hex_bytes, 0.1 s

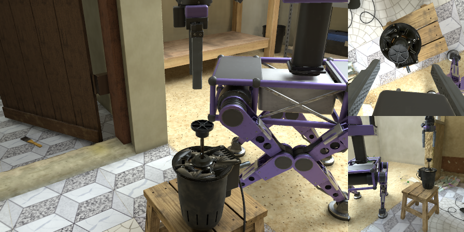R 37 196 600, 0 100 0, -2 0 100, 80. Camera 853, -1 43 90, 100 3 0

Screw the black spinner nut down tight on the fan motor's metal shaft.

done
